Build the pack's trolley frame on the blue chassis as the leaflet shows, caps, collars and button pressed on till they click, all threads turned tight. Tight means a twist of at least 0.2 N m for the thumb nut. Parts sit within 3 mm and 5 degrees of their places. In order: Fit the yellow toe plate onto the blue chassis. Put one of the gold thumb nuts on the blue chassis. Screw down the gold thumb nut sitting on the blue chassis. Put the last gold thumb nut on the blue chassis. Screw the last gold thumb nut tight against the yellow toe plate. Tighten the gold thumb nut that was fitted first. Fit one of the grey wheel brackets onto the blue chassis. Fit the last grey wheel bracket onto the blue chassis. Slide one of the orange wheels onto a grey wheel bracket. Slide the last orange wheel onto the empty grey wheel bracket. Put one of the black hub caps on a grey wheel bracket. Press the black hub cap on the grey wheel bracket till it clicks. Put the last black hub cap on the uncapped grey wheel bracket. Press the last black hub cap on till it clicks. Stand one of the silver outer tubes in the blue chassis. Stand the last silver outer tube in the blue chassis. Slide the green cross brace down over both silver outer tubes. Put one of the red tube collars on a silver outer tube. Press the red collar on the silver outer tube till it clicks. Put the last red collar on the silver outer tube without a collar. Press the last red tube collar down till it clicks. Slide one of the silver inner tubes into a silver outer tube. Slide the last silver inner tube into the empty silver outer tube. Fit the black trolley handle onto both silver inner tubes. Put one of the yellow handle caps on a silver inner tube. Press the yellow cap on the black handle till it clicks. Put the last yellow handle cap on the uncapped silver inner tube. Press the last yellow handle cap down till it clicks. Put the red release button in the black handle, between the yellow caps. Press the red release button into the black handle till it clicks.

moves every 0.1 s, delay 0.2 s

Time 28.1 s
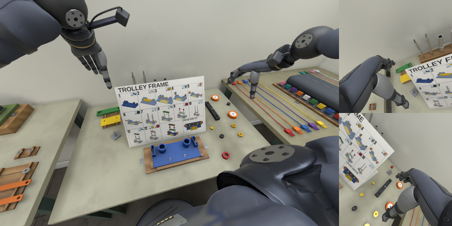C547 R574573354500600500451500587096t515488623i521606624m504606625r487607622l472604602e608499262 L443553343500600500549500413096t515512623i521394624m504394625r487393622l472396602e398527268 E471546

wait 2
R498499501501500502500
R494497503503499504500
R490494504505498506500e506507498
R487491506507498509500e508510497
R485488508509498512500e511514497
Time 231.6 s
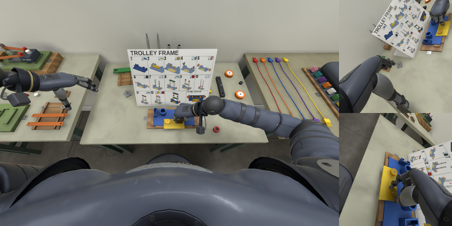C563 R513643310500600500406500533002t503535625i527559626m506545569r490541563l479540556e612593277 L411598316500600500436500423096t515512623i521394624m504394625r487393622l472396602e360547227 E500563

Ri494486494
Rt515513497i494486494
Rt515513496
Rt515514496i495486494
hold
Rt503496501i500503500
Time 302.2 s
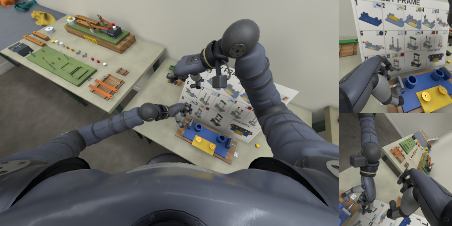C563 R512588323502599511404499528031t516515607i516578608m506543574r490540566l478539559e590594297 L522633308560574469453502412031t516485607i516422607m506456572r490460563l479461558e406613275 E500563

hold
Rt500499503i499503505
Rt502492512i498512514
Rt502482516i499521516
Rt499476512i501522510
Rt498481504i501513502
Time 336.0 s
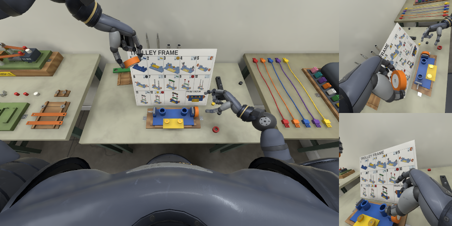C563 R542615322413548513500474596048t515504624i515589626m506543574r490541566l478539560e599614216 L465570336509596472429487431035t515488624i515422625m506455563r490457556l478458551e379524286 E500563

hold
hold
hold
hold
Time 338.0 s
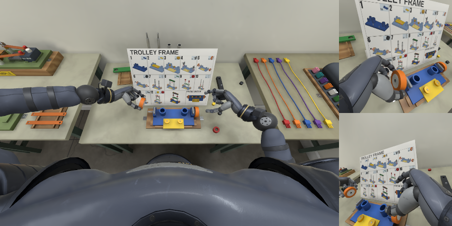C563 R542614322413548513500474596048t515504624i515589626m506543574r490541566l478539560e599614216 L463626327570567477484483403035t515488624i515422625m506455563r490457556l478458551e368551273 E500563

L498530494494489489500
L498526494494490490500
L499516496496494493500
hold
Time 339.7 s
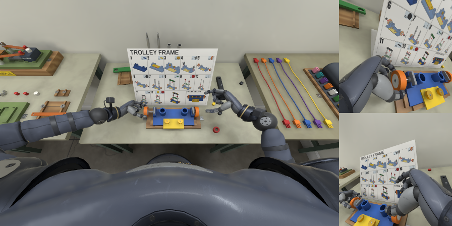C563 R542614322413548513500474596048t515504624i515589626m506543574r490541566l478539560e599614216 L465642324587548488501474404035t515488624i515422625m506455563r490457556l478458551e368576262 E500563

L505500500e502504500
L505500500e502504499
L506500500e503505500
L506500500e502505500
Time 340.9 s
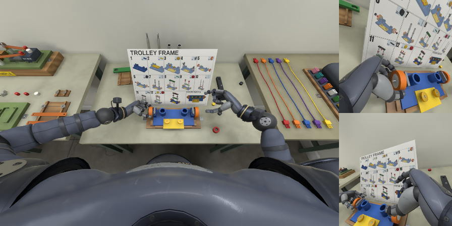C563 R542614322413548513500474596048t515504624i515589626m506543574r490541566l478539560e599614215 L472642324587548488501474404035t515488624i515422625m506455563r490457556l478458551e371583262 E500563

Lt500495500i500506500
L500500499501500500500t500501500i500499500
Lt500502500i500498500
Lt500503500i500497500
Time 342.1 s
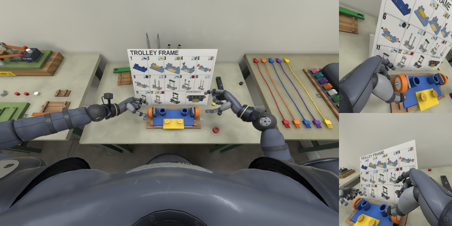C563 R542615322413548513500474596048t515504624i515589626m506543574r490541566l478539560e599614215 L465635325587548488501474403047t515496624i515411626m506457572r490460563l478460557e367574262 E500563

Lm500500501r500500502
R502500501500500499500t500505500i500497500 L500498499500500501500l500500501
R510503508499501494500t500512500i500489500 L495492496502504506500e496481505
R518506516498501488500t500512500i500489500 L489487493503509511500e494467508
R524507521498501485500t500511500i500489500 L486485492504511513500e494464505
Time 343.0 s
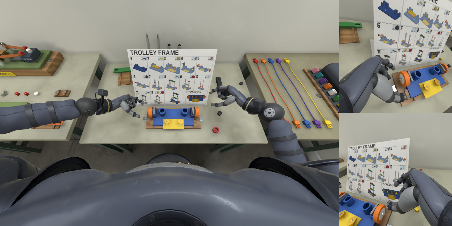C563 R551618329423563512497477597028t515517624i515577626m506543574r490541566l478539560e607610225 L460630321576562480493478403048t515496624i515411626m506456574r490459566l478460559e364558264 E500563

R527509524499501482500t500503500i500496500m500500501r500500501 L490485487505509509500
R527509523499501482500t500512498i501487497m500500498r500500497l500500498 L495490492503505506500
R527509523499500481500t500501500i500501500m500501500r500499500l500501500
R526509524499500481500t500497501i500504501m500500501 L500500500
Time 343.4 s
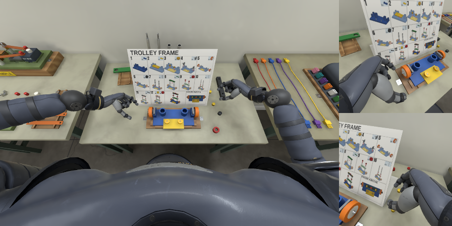C563 R566623341447584511492482598023t515520624i515573626m506543574r490541566l479539560e615605237 L454623315560576473478483404048t515496624i515411626m506456574r490459566l478460559e362552257 E500563

R526510524499500482500i499507501r500500501l500500501
R526510523499500482500
R526509523500499481500t500499500
R526510524500499481500
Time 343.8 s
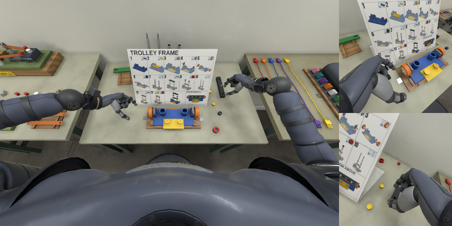C563 R577627350469594510488486598020t515522624i516572626m506544574r490540566l479540560e618600247 L453622315558577473477483404048t515496624i515411626m506456574r490459566l478460559e362552256 E500563

R526511524500499482500
R526510523501499482500
R525510522501499482500
R525511523501498481500 L500500500
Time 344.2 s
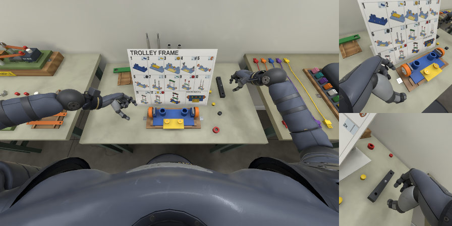C563 R591632361499600508483492598022t515521625i515572625m506544575r490540566l479539560e617598258 L453622315558577473477483404048t515496624i515411626m506456574r490459566l478460559e362552257 E500563

R526511523501498481500
R526511523501498482500
R525511522501498483500
R521510519502498485500
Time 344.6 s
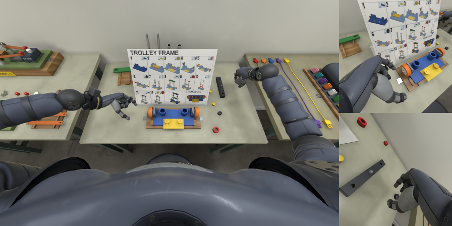C563 R603637372526596510478496598022t515521625i515572625m506544575r490540566l479539560e615598266 L453622315558577473477483404048t515496624i515411626m506456574r490459566l478460559e362552257 E500563

R517508514502498488500
R510504507501498493500
hold
R500500500500500499500
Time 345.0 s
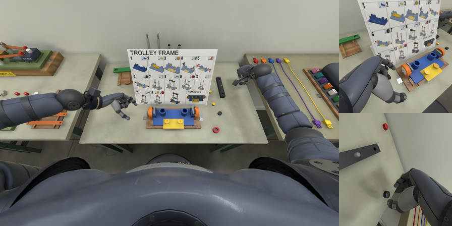C563 R614641380546588512475500597022t515521625i515572625m506544575r490540566l479539560e611598272 L453622315558577473477483404048t515496624i515411626m506456574r490459566l478460559e362552257 E500563

hold
hold
R503508501
R506517501
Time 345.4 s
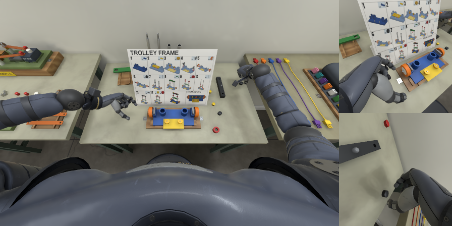C563 R615641381549586513474500597022t515521625i515572625m506544575r490540566l479539560e611598273 L453622315558577473477483404048t515496624i515411626m506456574r490459566l478460559e362552257 E500563

R507520502501501501500
R506517502
R503510501
hold
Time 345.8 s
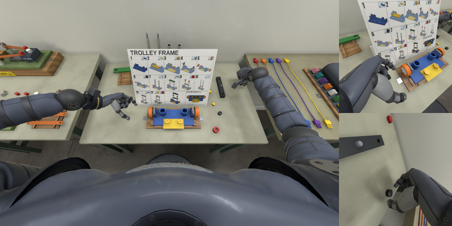C563 R617647381548587513475500597022t515521625i515572625m506544575r490540566l479539560e609599273 L453622315558577473477483404048t515496624i515411626m506456574r490459566l478460559e362552257 E500563

hold
Rt500505500i500497500
Rt500506500i500496500
Ri500496500
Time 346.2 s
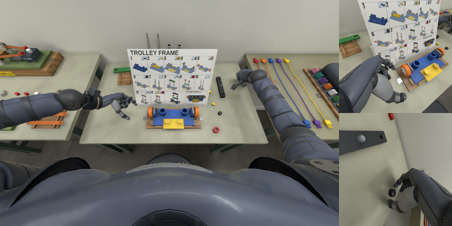C563 R617650382548587513475499597023t515521625i515572625m506544575r490540566l479539560e609600273 L453622315558577473477483404048t515496624i515411626m506456574r490459566l478460559e362552257 E500563

Rt500505500i500496500
Rt500505500i500496500
Rt500505500i500496500
Rt501505500i500496500
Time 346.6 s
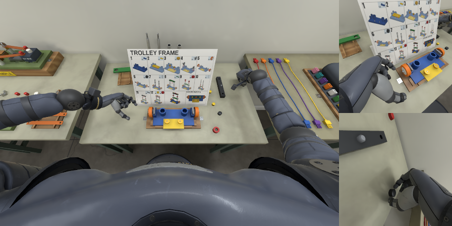C563 R617650382548587513475499597015t515526625i515568625m506543574r490540566l479539560e609600273 L453622315558577473477483404048t515496624i515411626m506456574r490459566l478460559e362552257 E500563

Rt500505500i500496500
Rt501501500i500499500
Rt501507498i501493498m500500499r500500499l500500499
Rt502513496i502487496m500500497r500500497l500500497
Rt502517494i503483494l501500497
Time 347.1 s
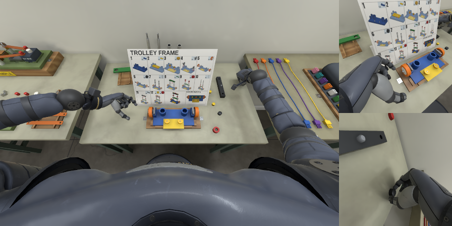C563 R617649382548587513475499597009t515531625i515565626m506543574r490540566l479539560e609600273 L453622315558577473477483404048t515496624i515411626m506456574r490459566l478460559e362552257 E500563

R500499500i502484495m500500497r500500497
R500493500t501517495i502483495m500500497r500500497l501501498
R501487500m500500497l501500498
R500485500m500500497r500500497l500500498
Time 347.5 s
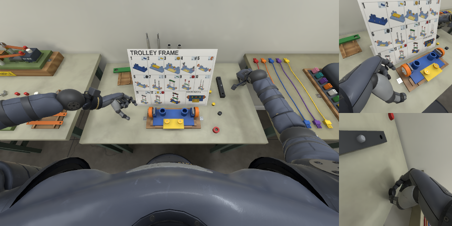C563 R617649382548587513475499597006t515533624i516564625m506544571r490540562l479539557e609600273 L453622315558577473477483404048t515496624i515411626m506456574r490459566l478460559e362552257 E500563

R500487500t502517494m500500497r500500497l500500498
R500492500
Rm500500497r500501498l500501498
hold
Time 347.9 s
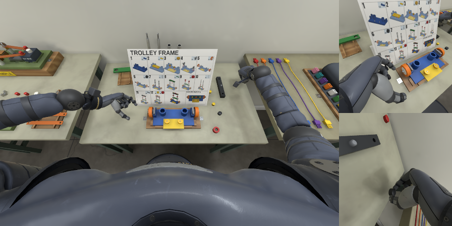C563 R617643382548587513475499597006t515533624i515564625m506544567r490540559l479540554e610598273 L453622315558577473477483404048t515496624i515411626m506456574r490459566l478460559e362552257 E500563

Ri503483494m500500497r499501498l500501498
R499500498500500501500
R491496492499501506500
R482493485499501512500m500501499r500502499l500501499
R477491480499501516500
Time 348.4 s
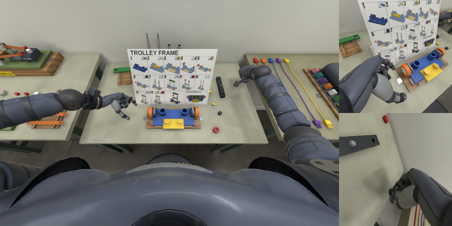C563 R617643381548587513475499597006t515532624i516563625m507544564r490541557l478541551e611598273 L453622315558577473477483404048t515496624i515411626m506456574r490459566l478460559e362552257 E500563

R475492477499502518500
R474492477499502519500
R474493477499501519500
R474494477499501518500
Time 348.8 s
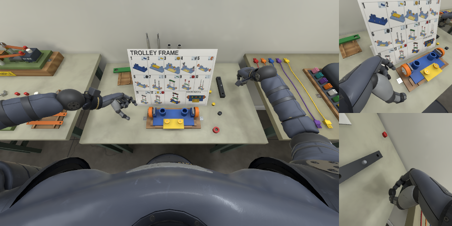C563 R607640373528595511478495597007t515532624i516563625m507545563r490543556l478542551e614598266 L453622315558577473477483404048t515496624i515411626m506456574r490459566l478460559e362552257 E500563

R474496477499501518500
R475497477499501519500
R475498477499500519500
R474499477500500519500
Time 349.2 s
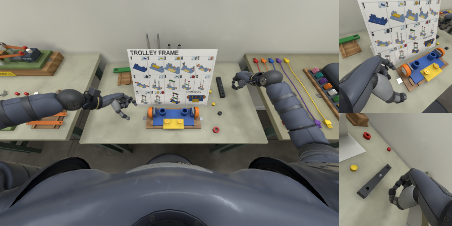C563 R595638363501600510481490598007t515532624i516563625m507545563r490543556l478542551e617599257 L453622315558577473477483404048t515496624i515411626m506456574r490459566l478460559e362552257 E500563

R474500477500501519500
R474500477500500519500
R474501477500500518500
R474503476500500518500
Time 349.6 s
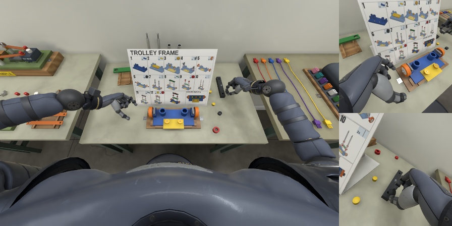C563 R582637353473596510486486598007t515532624i516563625m507545563r490543556l478542551e618600247 L453622315558577473477483404048t515496624i515411626m506456574r490459566l478460559e362552257 E500563

R473504476501500519500
R473505476501500519500
R472505476501500518500
R472507476501500518500
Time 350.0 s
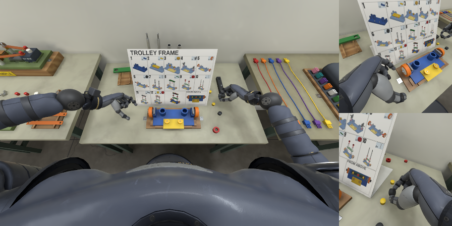C563 R570638343448585510490482598007t515532624i516563625m507545563r490543556l478542551e615604236 L453622315558577473477483404048t515496624i515411626m506456574r490459566l478460559e362552257 E500563

R472507476501500519500e474518474
R472508475501500519500
R472509476502500518500
R475509480502501515500
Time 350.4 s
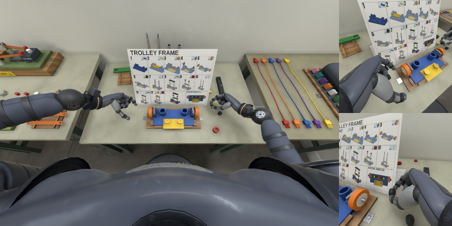C563 R557639332426567512496478598007t515532624i516563625m507545563r490543556l478542551e607611225 L453622315558577473477483404048t515496624i515411626m506456574r490459566l478460559e362552257 E500563

R480507484501501512500
R489504491
R497501497500499502500
hold
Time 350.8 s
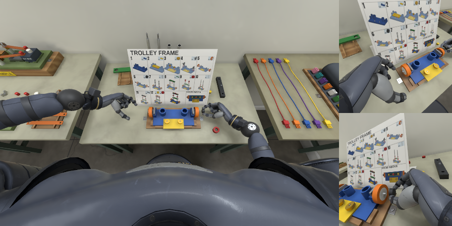C563 R546642323413548514503476597007t515532624i516563625m507545563r490543556l478542551e594617215 L453622315558577473477483404048t515496624i515411626m506456574r490459566l478460559e362552257 E500563

hold
hold
R498501500
R497502501500501499500
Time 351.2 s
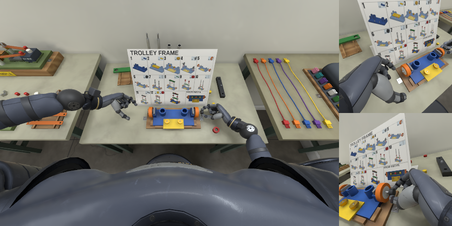C563 R545642322412546514502476597007t515532624i516563625m507545563r490543556l478542551e593617214 L453622315558577473477483404048t515496624i515411626m506456574r490459566l478460559e362552257 E500563

R497501501
R498500500
R497500499
R495500500
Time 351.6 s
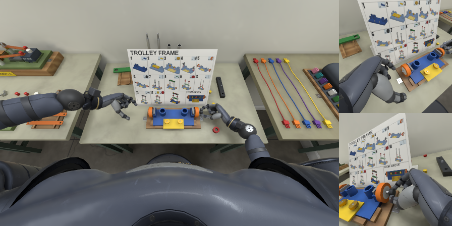C563 R544643323413547514503476597007t515532624i516563625m507545563r490543556l478542551e592618215 L453622315558577473477483404048t515496624i515411626m506456574r490459566l478460559e362552257 E500563

R494500500
R494500500
R496500500
R498499500
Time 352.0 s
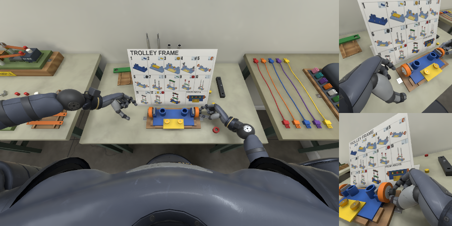C563 R542643323413547514503476597007t515532624i516563625m507545563r490543556l478542551e592618215 L453622315558577473477483404048t515496624i515411626m506456574r490459566l478460559e362552257 E500563

hold
R500500500
hold
Rt501508498i501492498
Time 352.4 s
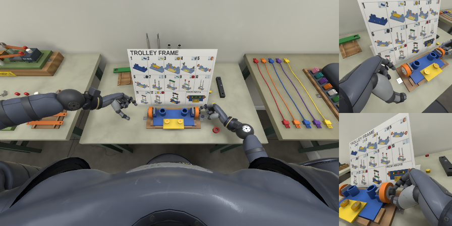C563 R541643323413547514503476597007t515532624i516563625m507545563r490543556l478542551e592618215 L453622315558577473477483404048t515496624i515411626m506456574r490459566l478460559e362552257 E500563

Rt500499500i500499500
Rt500498500i500501500
Rt500498500i500503500
Rt500497500i500504500
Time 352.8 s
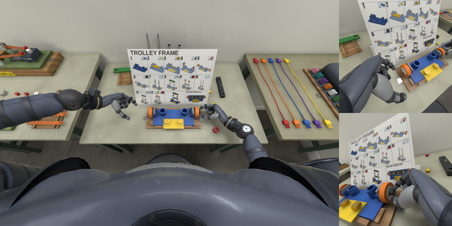C563 R541643323413547514503476597009t514531624i515564626m507545563r490543556l478542551e592618215 L453622315558577473477483404048t515496624i515411626m506456574r490459566l478460559e362552257 E500563

Rt500495500i500504500m500499503r500499502l500499501
Ri500502500m500500506r500497503l501498505
Rm500500506r500498506l500499504
Rt501499500m500500506r500499504l501498504
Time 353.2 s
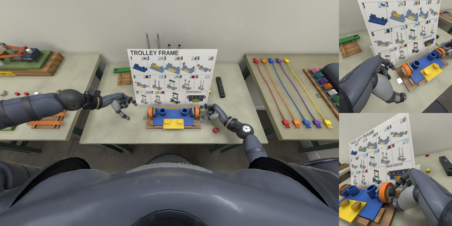C563 R541643323413547514503476597014t514528624i515568626m507545563r490542556l478542551e592618215 L453622315558577473477483404048t515496624i515411626m506456574r490459566l478460559e362552257 E500563

Rm500500502r500500503l500499504
R504500499m500500502r500500502l501499504
R512501497m500500502r500500502
R514501492r500500502
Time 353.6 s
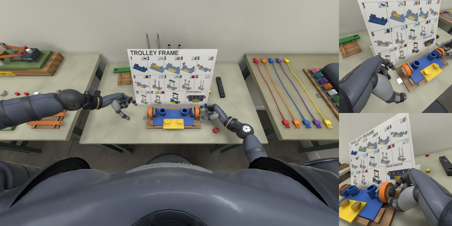C563 R541643323413547514503476597017t515525624i516569626m507544571r490540562l478539556e592618215 L453622315558577473477483404048t515496624i515411626m506456574r490459566l478460559e362552257 E500563

R507502485m500500502r500500502l500500501
R499501485m500500502r500500502
R493501493r500500502
R491500499
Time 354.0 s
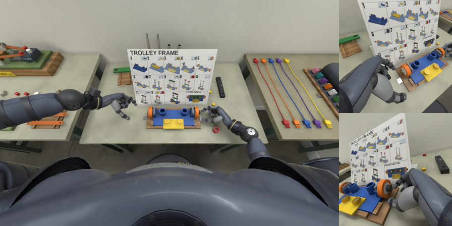C563 R545644318413547514503476597017t515525624i516569626m507544573r490540564l479539559e592617211 L453622315558577473477483404048t515496624i515411626m506456574r490459566l478460559e362552257 E500563

R490500501
R488500501i500501500
R484499501
R484499500
